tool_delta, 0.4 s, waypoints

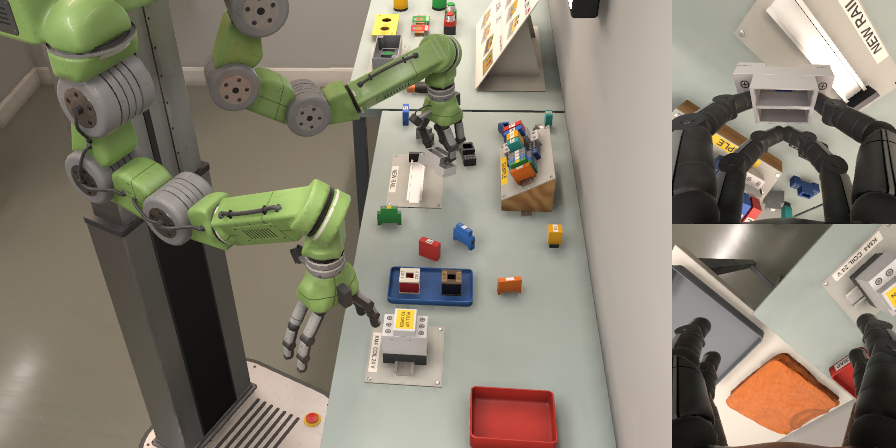R -70 949 921, 0 100 0, 79 0 61, 126, tips 18 -74 147, 18 74 147, -18 74 147, -18 -74 147. L 180 1041 1586, 6 100 4, -58 0 81, 45, tips 18 30 146, 18 -31 146, -18 -5 146, -18 4 146. Base. Camera 1142, -4 62 79, 100 7 0

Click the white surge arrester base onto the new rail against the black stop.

R500500500500500500500r500500500 L495581508490483428485t500469488i500544480m500539470r500460470 B500500500
